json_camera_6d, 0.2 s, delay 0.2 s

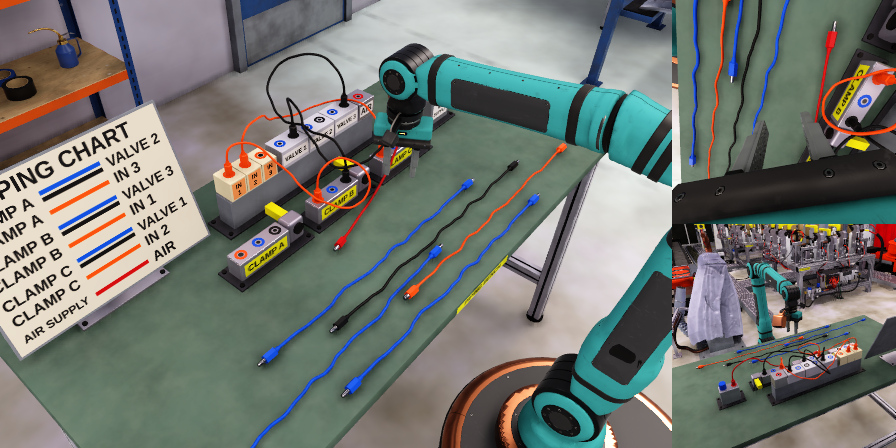R 132 -113 1223, 1 72 69, -98 -11 13, 41. Base. Camera 908, 0 -74 -67
{"arm": {"position": [0.132, -0.113, 1.223], "rotation": [-0.173, 0.685, -0.708, -0.985, -0.114, 0.130], "gripper": 0.041}, "base": [0.000, 0.000, 0.000]}

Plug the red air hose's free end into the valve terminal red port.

{"arm": {"position": [0.067, -0.058, 1.190], "rotation": [-0.413, 0.420, -0.808, -0.905, -0.285, 0.314], "gripper": 0.054}, "base": [0.000, 0.000, 0.000]}
